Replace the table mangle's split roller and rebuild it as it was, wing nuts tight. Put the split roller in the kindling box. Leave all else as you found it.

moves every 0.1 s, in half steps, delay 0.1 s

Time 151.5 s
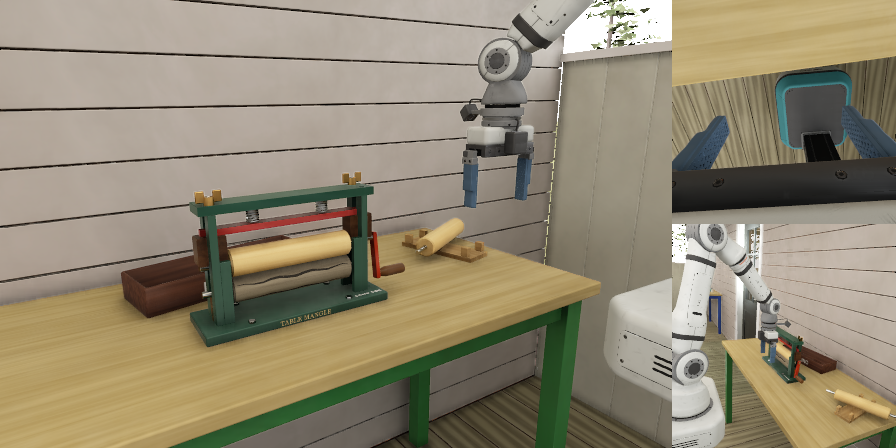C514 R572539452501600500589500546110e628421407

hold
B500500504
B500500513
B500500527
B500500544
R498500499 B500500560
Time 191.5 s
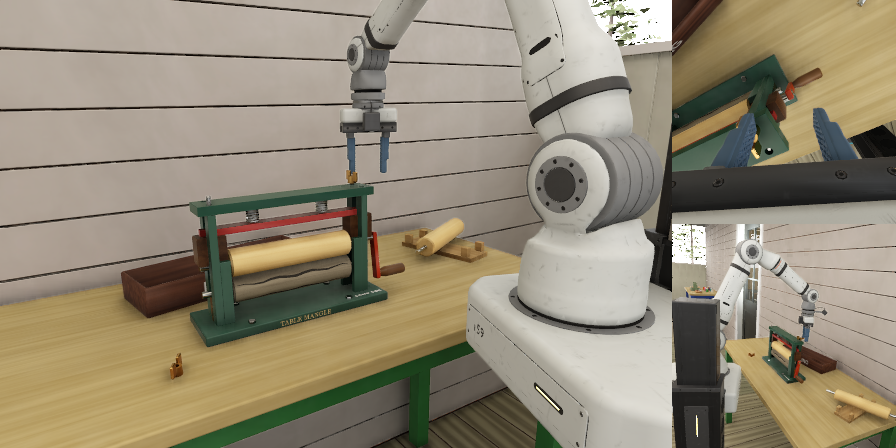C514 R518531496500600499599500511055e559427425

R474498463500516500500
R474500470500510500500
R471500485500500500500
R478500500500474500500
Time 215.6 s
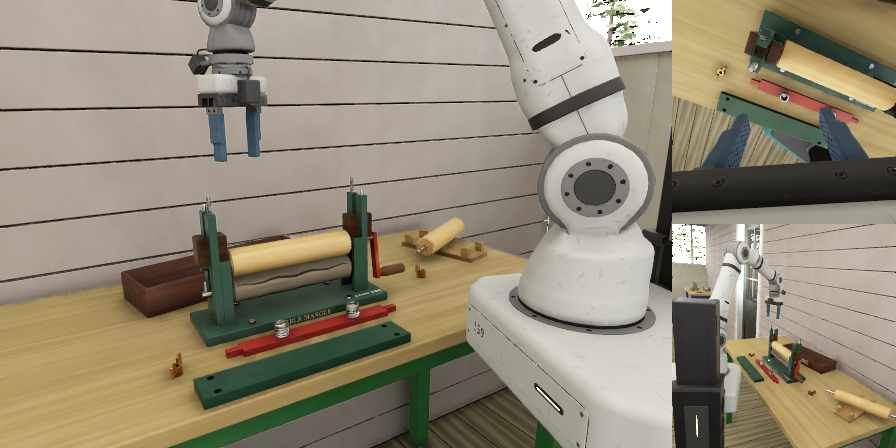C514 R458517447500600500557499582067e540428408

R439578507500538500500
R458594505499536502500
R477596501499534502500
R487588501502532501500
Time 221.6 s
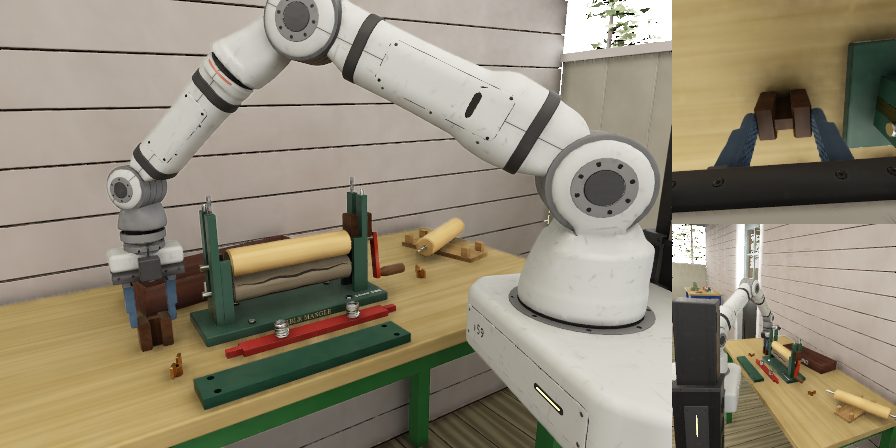C514 R422584435500600500587500550051e494469414

hold
hold
hold
hold
hold
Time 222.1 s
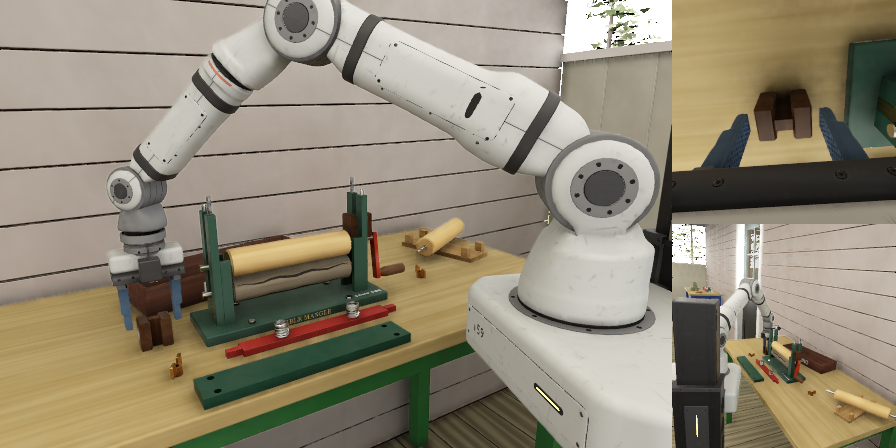C514 R422585435500600500587500550067e494470414

hold
R502484501
R502466501
R502436501
R504412501
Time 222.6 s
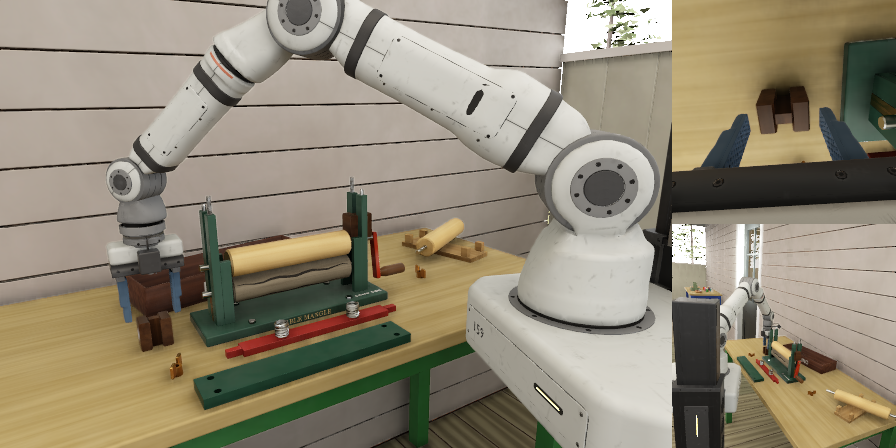C514 R423578435500600500587500550067e496465413

R508396503
R511392505
R516390509
R521390512
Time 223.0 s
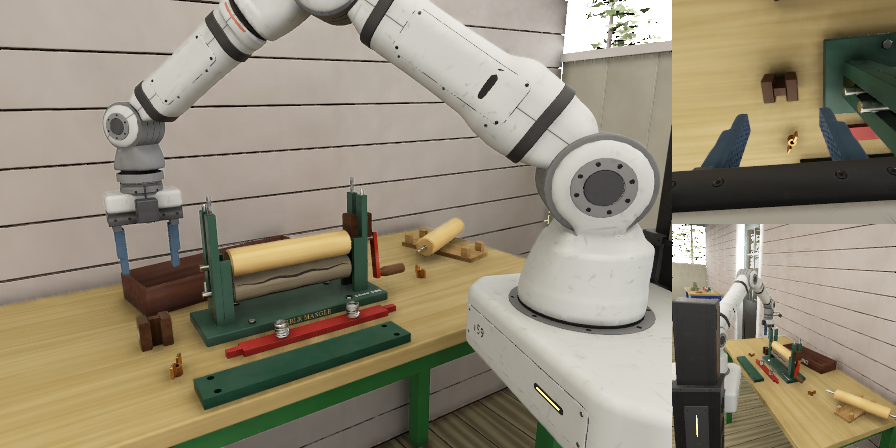C514 R424558435500600500587500550067e502457412

R526392515
R529394518
R535396519
R540398523
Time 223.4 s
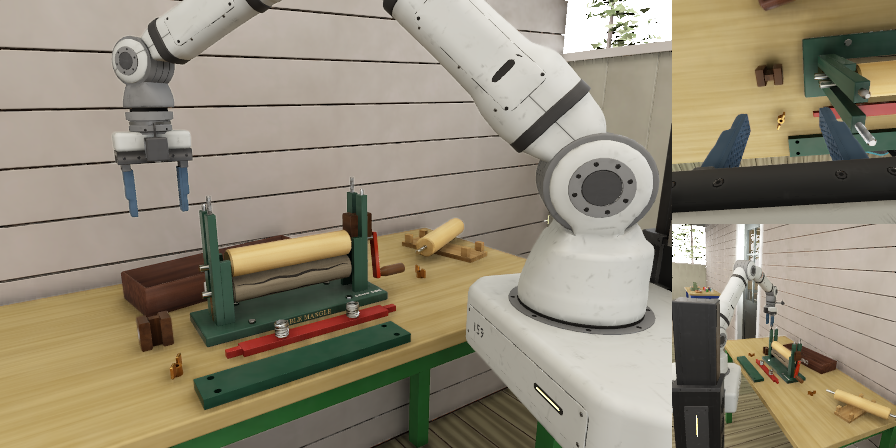C514 R431532439500600500587500550067e515444411

R547402527
R552406531
R556410531
R561414535
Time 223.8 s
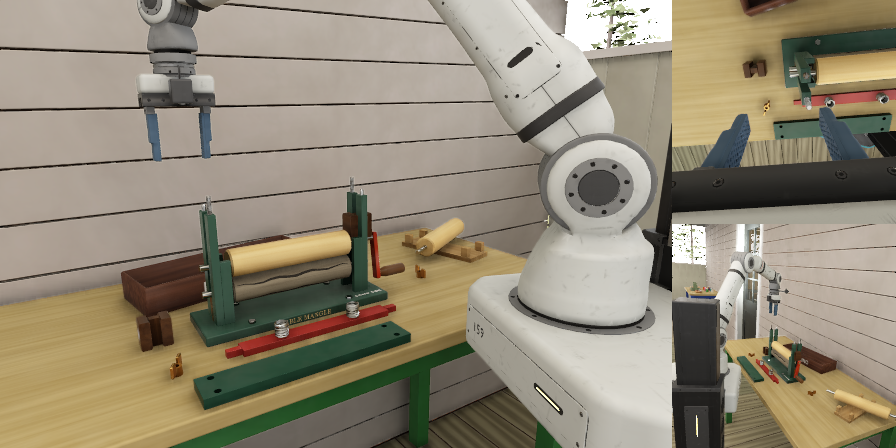C514 R440514445500600500587500549067e524437411

R568422539
R573426543
R576434545
R582442547
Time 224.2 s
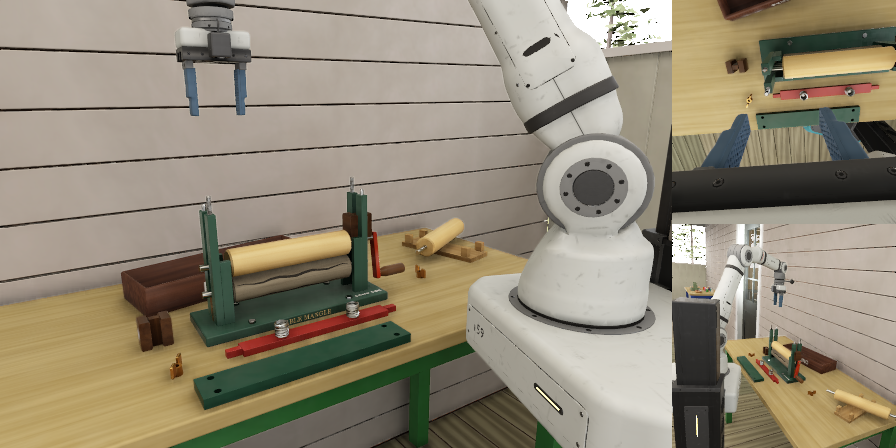C514 R455497453500600500587500549067e536430411

R587454550
R590464552
R594480555501500498500
R592494556
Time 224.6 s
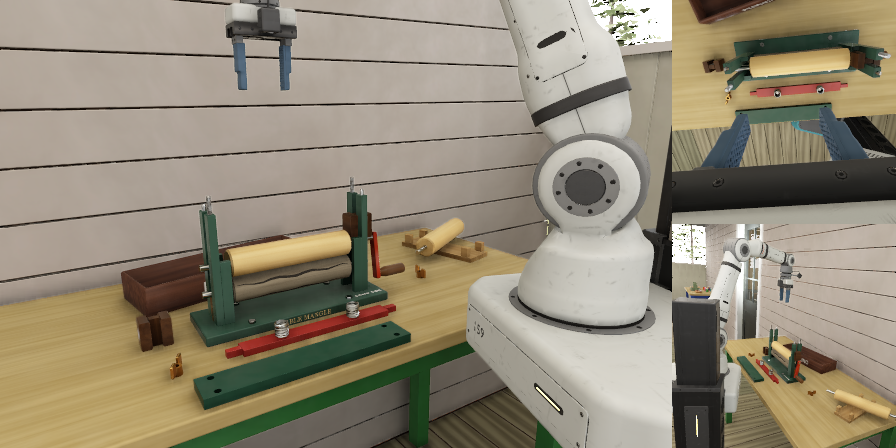C514 R473488464500600500587500549067e548425410

R592512556
R590530552
R584550548
R574566544
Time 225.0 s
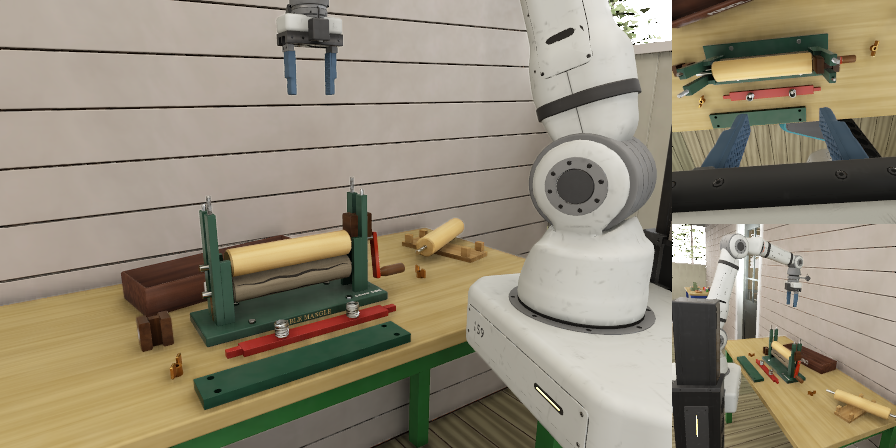C514 R493492475500600500587500550067e558422409

R563580539
R552590533
R542598527
R534602521
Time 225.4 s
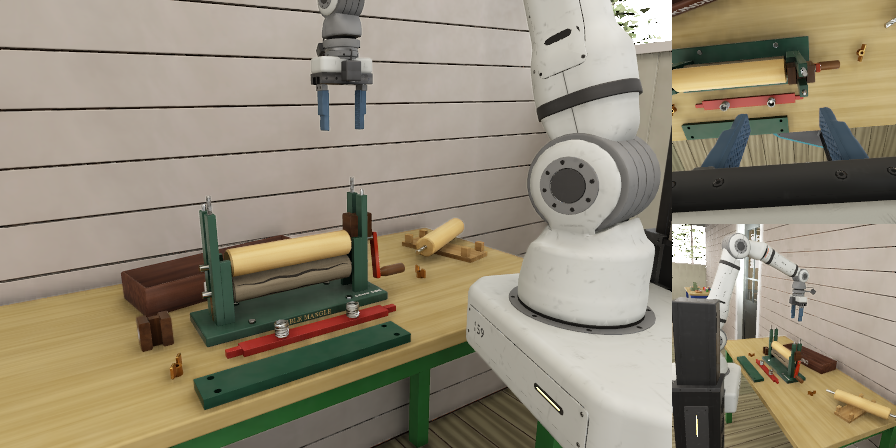C514 R506510483500600500587500550067e561422412

R526606515
R519606511
R512602508
R507594505
